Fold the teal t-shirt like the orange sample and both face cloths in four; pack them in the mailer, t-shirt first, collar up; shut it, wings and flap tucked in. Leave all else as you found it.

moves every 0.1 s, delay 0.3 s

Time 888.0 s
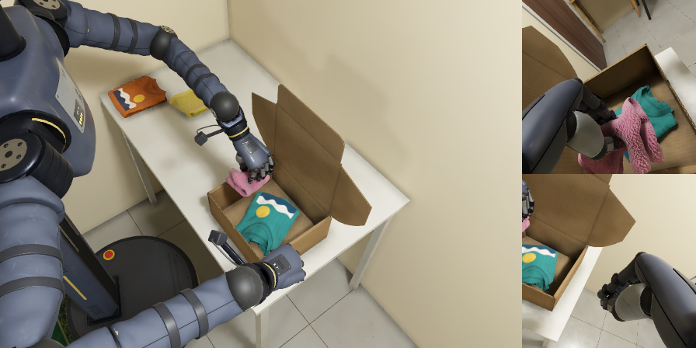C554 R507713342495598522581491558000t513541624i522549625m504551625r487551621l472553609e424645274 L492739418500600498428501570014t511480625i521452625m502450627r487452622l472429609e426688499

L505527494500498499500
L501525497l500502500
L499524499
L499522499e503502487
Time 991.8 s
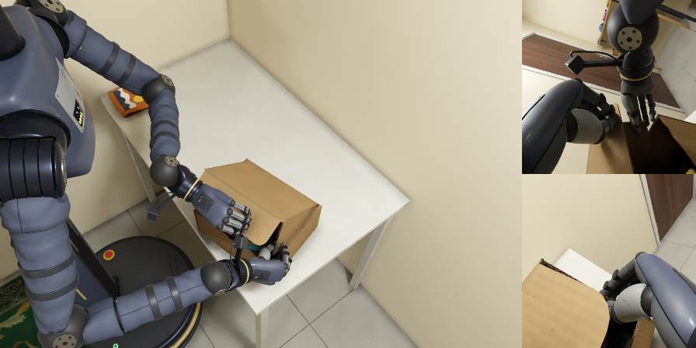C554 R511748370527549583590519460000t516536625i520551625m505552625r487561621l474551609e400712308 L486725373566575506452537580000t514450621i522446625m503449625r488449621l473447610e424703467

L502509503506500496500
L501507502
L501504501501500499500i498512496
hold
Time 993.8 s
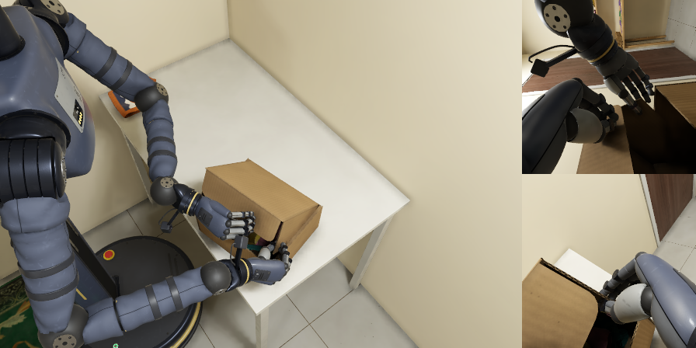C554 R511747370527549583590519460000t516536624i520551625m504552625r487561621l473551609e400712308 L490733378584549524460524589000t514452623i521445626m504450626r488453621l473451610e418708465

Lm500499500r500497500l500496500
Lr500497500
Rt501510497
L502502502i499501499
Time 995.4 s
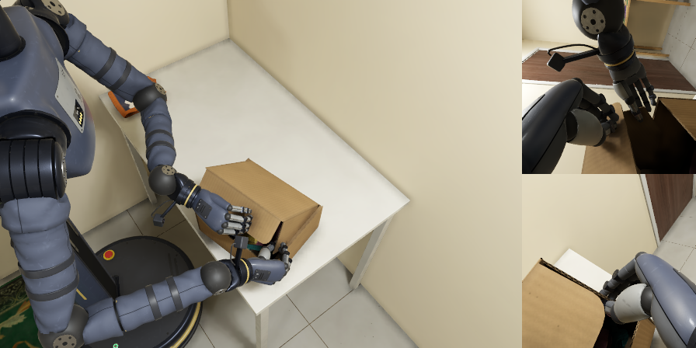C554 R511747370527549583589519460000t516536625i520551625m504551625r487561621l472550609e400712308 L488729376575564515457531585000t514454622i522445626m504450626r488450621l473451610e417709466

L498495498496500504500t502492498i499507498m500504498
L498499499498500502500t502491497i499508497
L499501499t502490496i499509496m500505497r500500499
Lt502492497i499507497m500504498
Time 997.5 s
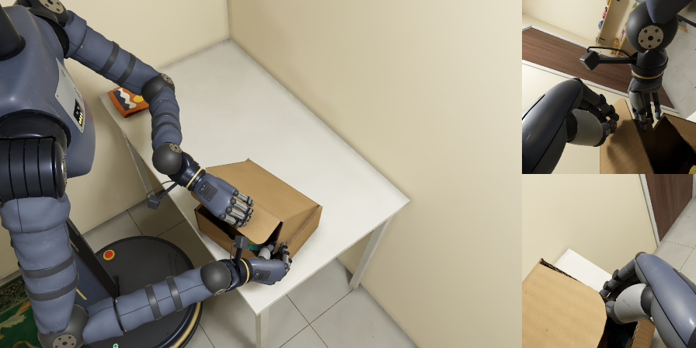C554 R511747370527549583589519460000t515536625i520551625m504551625r487561621l472550609e399712308 L487718375560580503448536578000t514454622i522445626m503449625r488449621l472447610e423703469

L498493505496499508500
L500497508496499508500e505493511
L503499513496499508500e505492516
L507500520497499508500
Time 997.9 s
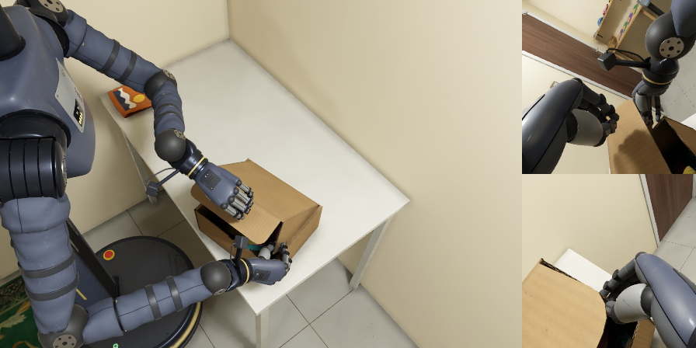C554 R511747370527549583589519460000t515536625i520551625m504551625r487561621l472550609e400712308 L486713377551586498443535575000t514454622i522445626m503449625r488449621l472447610e425701470

L511500525497499508500m501502500
L514501529497499508500
L515501532497499508500
L514501531497499509500t500499500m500501499
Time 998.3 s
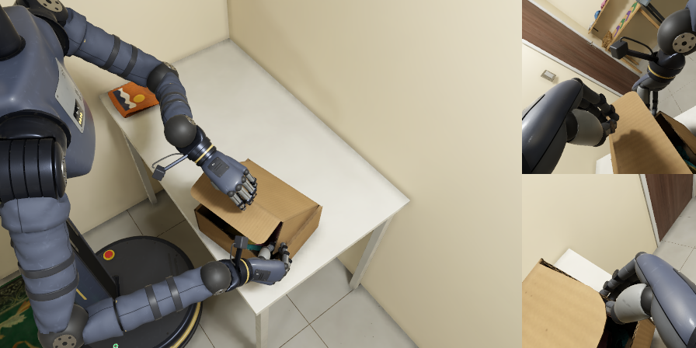C554 R511747370527549583589519460000t515536625i520551625m504551625r487561621l472550609e400712308 L488713384540591494438532572000t514454622i522445626m503449625r488449621l472447610e426699476

L512501527498500509500
L510504523498500508500
L507511520497499508500
L505516517497500508500
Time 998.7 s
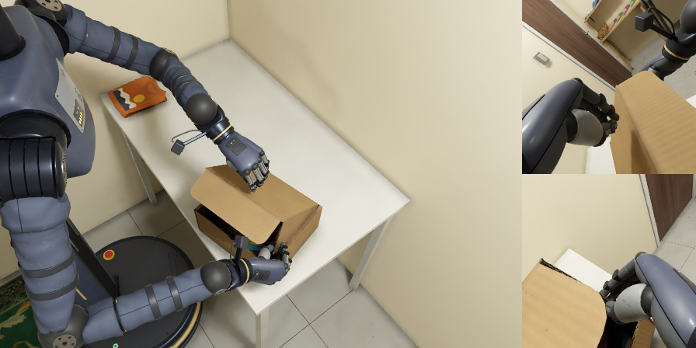C554 R511747370527549583589519460000t515536625i520551625m504551625r487561621l472550609e400712308 L494713398528595490433527569000t515454622i522445626m504450626r488449621l472447610e426696486

L504521515498500508500
L503523513498500508500
L502522511499500507500
L502520509499500505500
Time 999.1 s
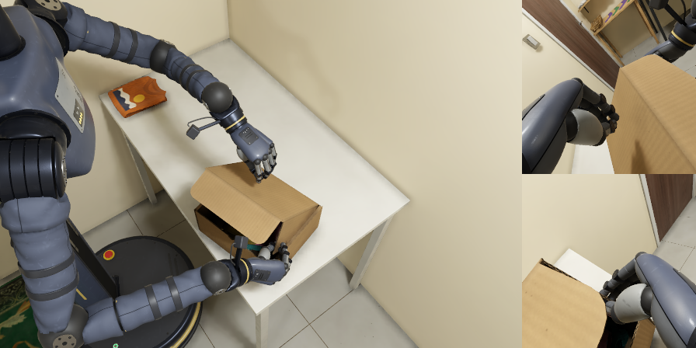C554 R511747370527549583589519460000t515536625i520551625m504551625r487561621l472550609e399712308 L497718406516598486430522568000t515454622i522445626m504449626r488449621l472447610e425693492

L501518508500500504500
L501517506500500503500
L501515504500500502500
L500512503
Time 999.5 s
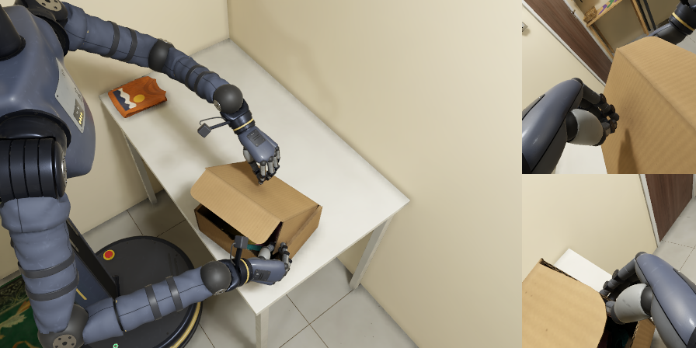C554 R511747370527549583589519460000t515536625i520551625m504551625r487561621l472550609e400712308 L498727411507598484428516568000t515454622i522445626m504449626r488449621l472447610e423694494

L499506501500500501500
hold
hold
hold
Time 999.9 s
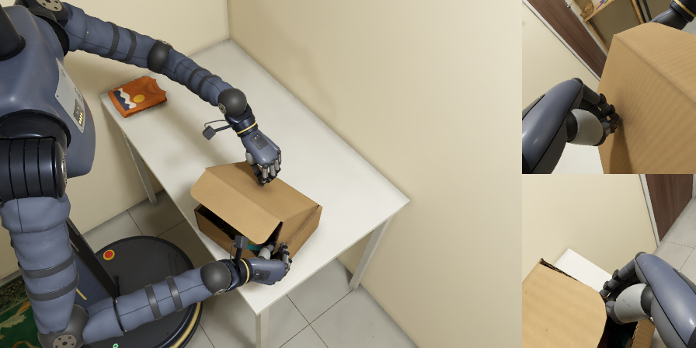C554 R511747370527549583589519460000t515536625i520551625m504551625r487561621l472550609e400712308 L499732413504599484428514568000t515454622i522445626m504449626r488449621l472447610e422695494

hold
L498499499
hold
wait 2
Rt500506498i500498499m500497498l497500500
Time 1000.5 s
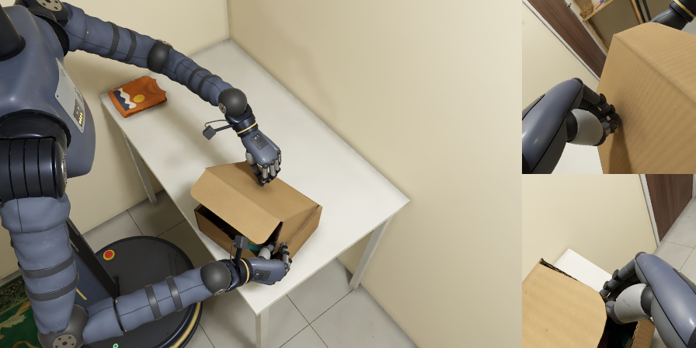C554 R511747370527549583589519460000t515536625i520551625m504551625r487561621l472550609e400712308 L499732413504599483428514568000t515454622i522445626m504449626r488449621l472447610e422695494

Rt500501500i500499500m500499500l499500500
Rt500499500i500502500m500501500r500502500l500502500
Rt500498500i500503500m500503500r500503500
Rt500497500i500504500m500504500r500505500l498506501
Rt500493499i500509500m500510500r500507500l498510500
Rt500489499i500515500m500514500r500512501l498526500
Rt500492500m500513501r500508501l499520500
Rt500496500r500503500l500511499
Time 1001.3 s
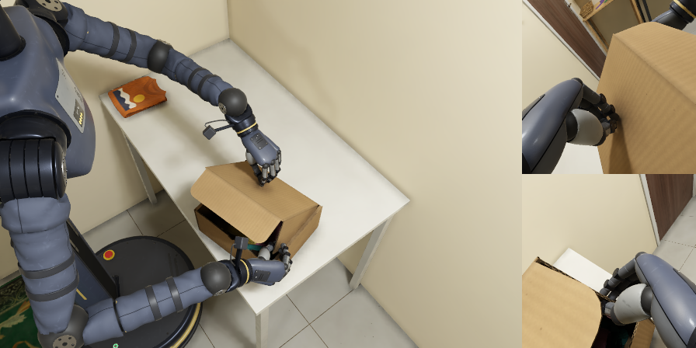C554 R511748370527549583589519460005t515533625i520554625m504554624r487563621l474551609e400712308 L499732413504599483428514568000t515454622i522445626m504449626r488449621l472447610e422695495

Rr500497500l500501500
Rl500499500
hold
Ri501501500l500499500
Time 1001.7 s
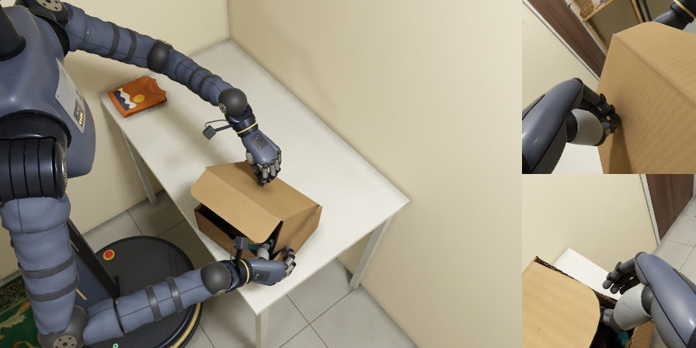C554 R511748370527549583590519460029t515524624i520568625m504569625r487573622l473573609e400712308 L499732413504599483428514568000t515454622i522445626m504449626r488449621l472447610e422695495

hold
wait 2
R497500497
R494500493
R491499489
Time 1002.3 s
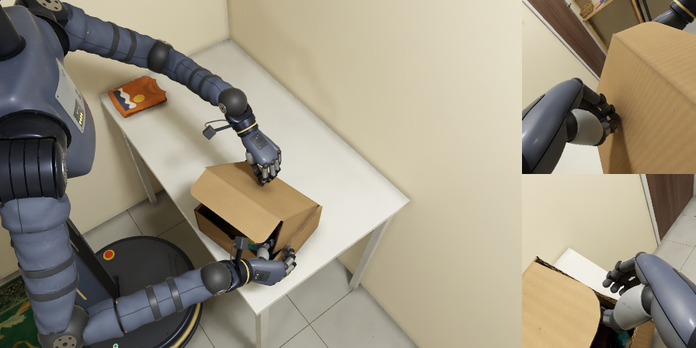C554 R511748370527549583590519460030t515524624i521569625m504569626r487570622l472572609e400712308 L499732413504599483428514568000t515454622i522445626m504449626r488449621l472447610e422695495

R489499485e503490487
R487499484
R486499484 Li499502499
R485498484500498500500 Lt500499500
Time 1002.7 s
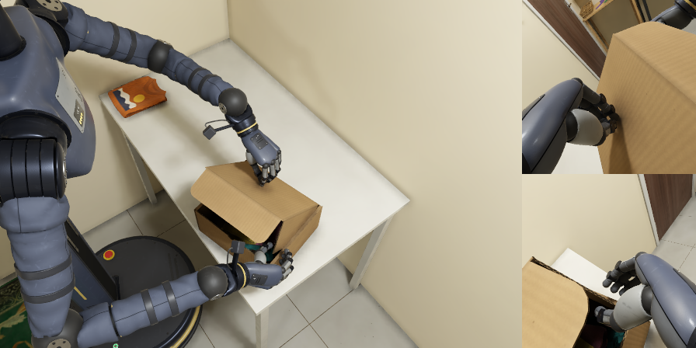C554 R509747368527549583590519460030t515524624i521569625m504569626r487570622l472572609e398710305 L499732413504599483428514568000t515454622i522445626m504449626r488449621l472447610e422695495

R485496484498495499500
R485497485498493499500
R486497486498493499500
R487497488498494499500
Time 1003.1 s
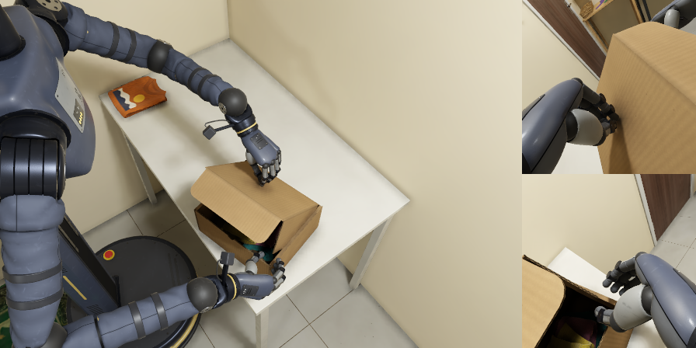C554 R503746360525549583590519462030t515524624i521569625m504569626r487570622l472572609e395703297 L499732413504599483428514568000t514454622i521445625m504449626r488449621l472447610e422695494

R489497491498494500500
R491498494499496500500
hold
R497500499500499500500
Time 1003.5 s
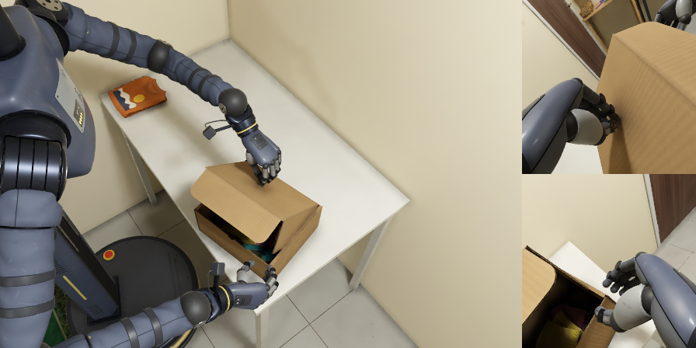C554 R498745355518552584594516470030t515524624i521569625m504569626r487570622l472572609e398690285 L499732413504599483428514568000t514454622i521445625m504449626r488449621l472447610e422695494

R498500500
hold
R496499500499500500500t500504500i500497500m500494499r500495500l500495500 L498501499
R492494500498501499500 L498501498t501500500
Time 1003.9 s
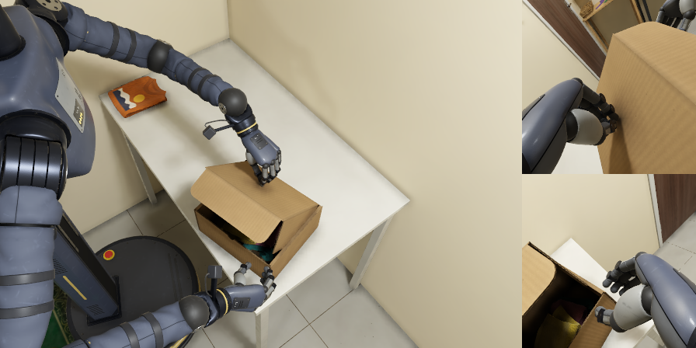C554 R496744354515552584595516473030t515524624i521569625m504569626r487570622l472572609e401683281 L499732413504599483428514568000t514454622i521445626m504449626r488449621l472447610e422695494

R488491500497501499500t500504500i500497500m500495500r500495500l500495500 L497502498
R486489500496501499500t500504500i500497500m500496500r500495500l500495500 L496503498i500501500
R486488501495501499500t500504500i500497500m500496500r500495500l500495500 L495504497
R485488501494501499500i500497500m500495500r500495500l500495500 L496504496
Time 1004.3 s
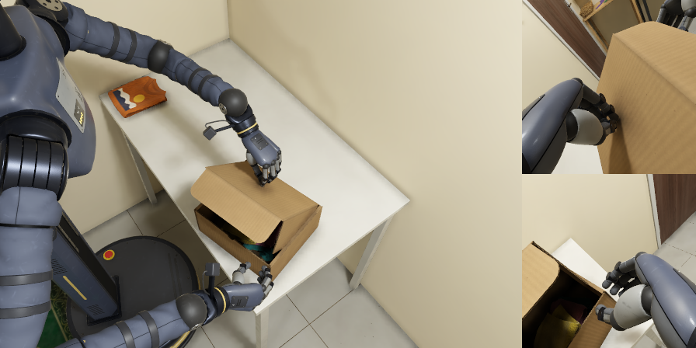C554 R495743354516554583595515472023t515527624i521567625m504564625r487566622l472568609e398684282 L499732413504599483428514568000t514454623i521445625m504449626r488449621l472447610e422695494

R485488502494501499500t500504500i500496500m500495500r500495500l500495500 L496504496
R485489504494501499500t500504500m500495500r500495500l500495500 L496504497
R486491506494501499500t500504500i500496500m500495500r500494500l500495500 L496504497
R487493508493502500500t500504500i500496500m500495500r500494500l500495500 L497503497
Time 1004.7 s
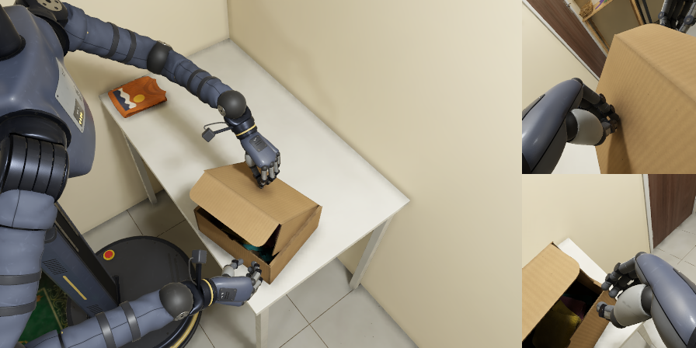C554 R489738354518561577595511469015t515532624i521564625m504559625r487560622l472562609e387689285 L498733412504599483428514568000t515454623i521445626m504449626r488449621l472447610e422696494

R488494510493503500500t500504500i500496500m500495500r500495500l500495500 L497503497
R488494512493504500500t500504500i500496500 L496504497
R488495513494504500500t499504500i500496500 L496504498t500499500
R487495514494503500500t499504500i500496500 L496504498t500499500
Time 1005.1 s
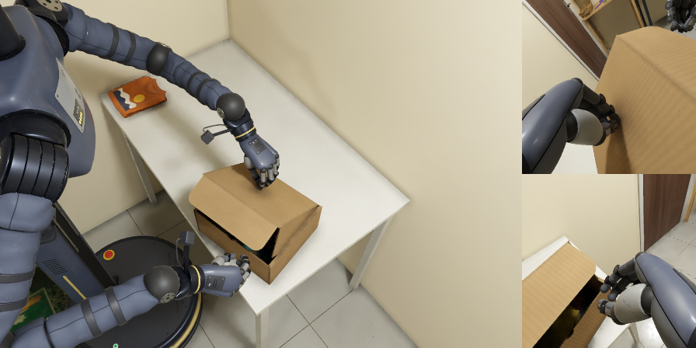C554 R484734357520568570594508466005t515536624i521559625m504553625r487553622l472556609e378693291 L498734411504599483428514568000t515454623i521445626m504449625r488449621l472447610e422696493

R487496515493503500500t500504500i500496500 L497504497
R488497515493504501500t500502500 L497504497
R489498515494504501500t501506498i499498499m500498499 L497504497
R490499514494503500500t501513495i499494497m501496498e509519522 L497504498
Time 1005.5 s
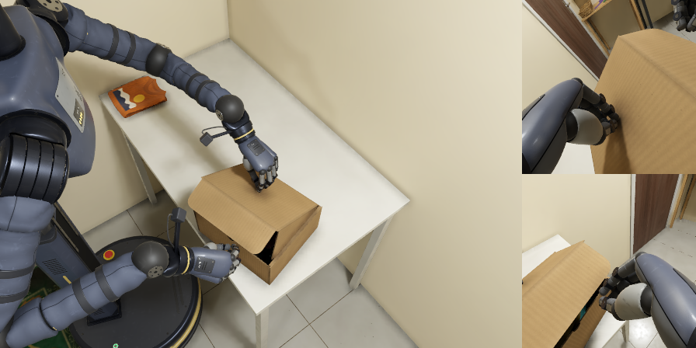C554 R479731363524575562592504460000t515541624i521554625m504551625r487551622l473553609e372701301 L497736411504599483428514568000t515454623i521445626m504449626r488449621l472447610e421697493

R491502513495504500500t502515494i499493497e510518522 L497504498
R492503512496505501500t501505498i500497499m500499499e510519525 L497504497
R493504512497505502500t501502500i500498500m500499500e510518527 L497504497
R494504511497504502500e510516526
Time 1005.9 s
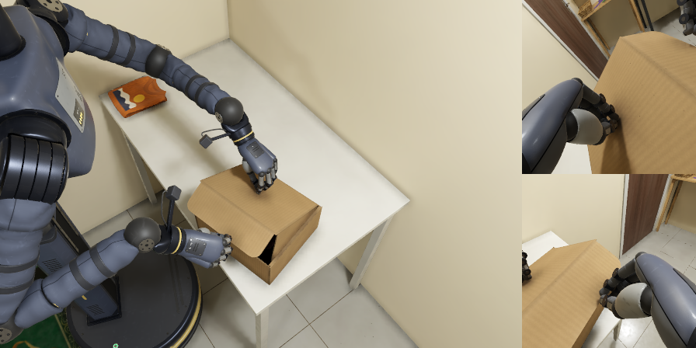C554 R475731369527581553589500455000t515544624i521553625m504550625r487551622l473553609e369708311 L496737410504599483428514568000t515454623i521445626m504449626r488449621l472447610e421698492

R495505509498504501500m500499500
R495506508498503501500t500503499
R496505506499502501500 L498501499
hold
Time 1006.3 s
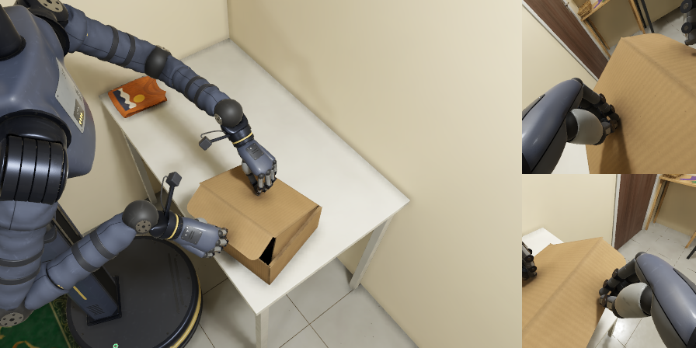C554 R473732373528583547586500449000t515543624i521554626m504550625r487551622l473553609e368713321 L496738410504599483428514568000t515454623i521445626m504449626r488449621l472447610e421698492

hold
hold
hold
hold
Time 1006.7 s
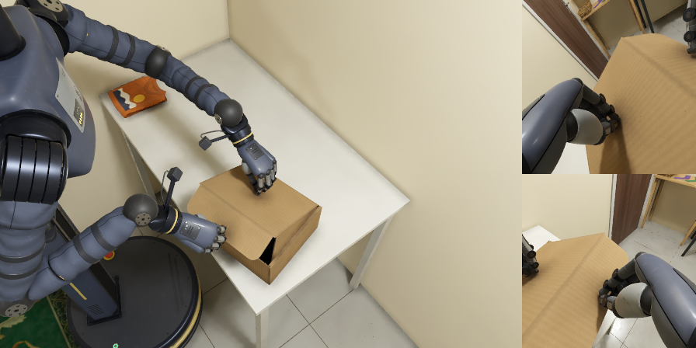C554 R472733376529585545584500446000t515543624i521554626m504550625r487551622l473553609e367714327 L496738410504599483428514568000t515454623i521445626m504449626r488449621l472447610e420698492

R499502499
hold
Li500502499
R498502499
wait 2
R499505500500501500500e512506501
R499510500501502499500e511504499
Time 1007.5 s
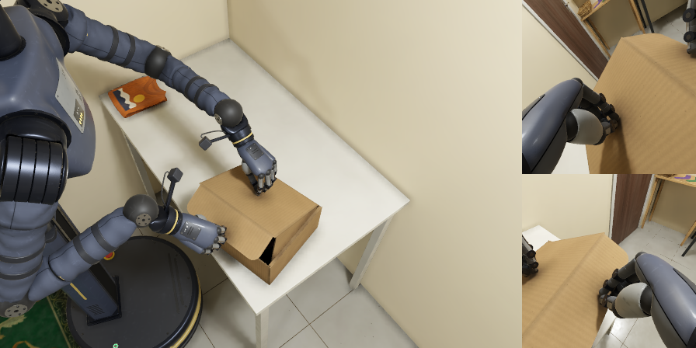C554 R472733376529585545584500446000t515543624i521554626m504550625r487551622l473553609e367714326 L496738410504599483428514568000t515454623i522445626m504449626r488449621l472447610e420698492

R499510500502501498500e509503499
R499509500503500498500 L498501499
R500508501 L498501499
R500508501502500499500
